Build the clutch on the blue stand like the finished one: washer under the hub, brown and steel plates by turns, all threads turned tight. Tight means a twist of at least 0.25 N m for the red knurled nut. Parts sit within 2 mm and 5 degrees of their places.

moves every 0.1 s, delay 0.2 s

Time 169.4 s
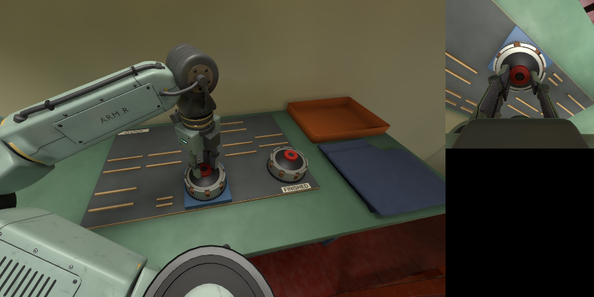C546 R488587320500600500434500425038e415548271

R500500500500519500500e500501501
R500500500500519500500e501495497
R500500500500519500500
R500500500500498500500
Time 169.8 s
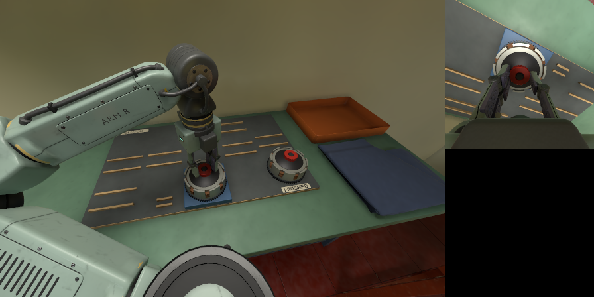C546 R488587320500600500417500445038e415550272

R500500500500491500500
hold
hold
hold
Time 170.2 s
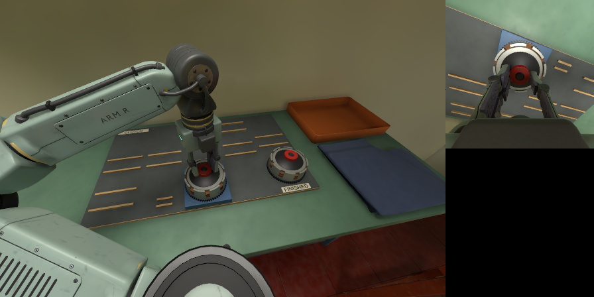C546 R488587320500600500413500450038e415549271

R500500500500499500514
hold
hold
hold
hold
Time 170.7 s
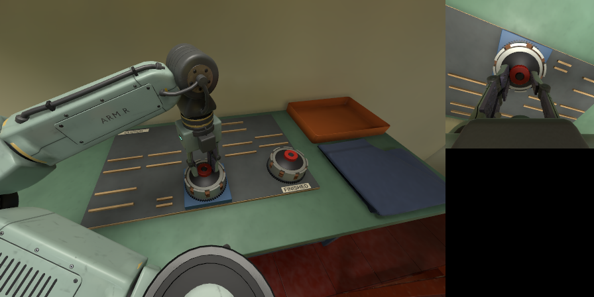C546 R488587320500600500413500450043e415549271

R500497500
R500492500500500500528
R500483500
R500474500
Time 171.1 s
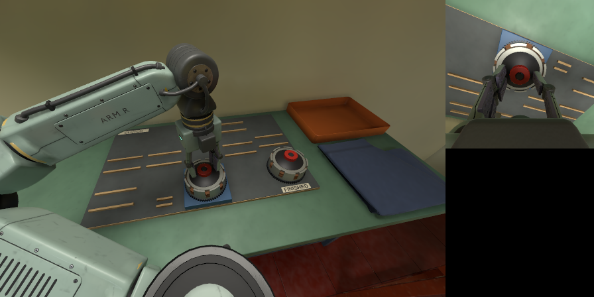C546 R488587320500600500414500450052e415548271

R500469500
R500470500e507484500
R500476500e506486499
R500485500e504491500
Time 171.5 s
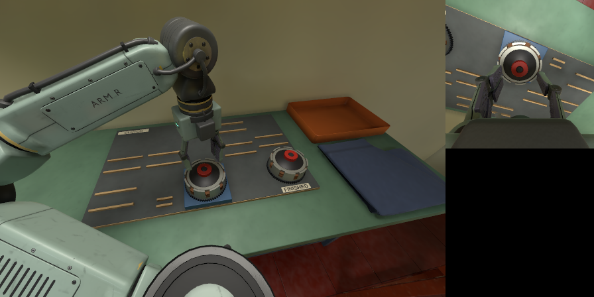C546 R488577320500600500414500450071e417545272

R500493500
R500498500
hold
hold
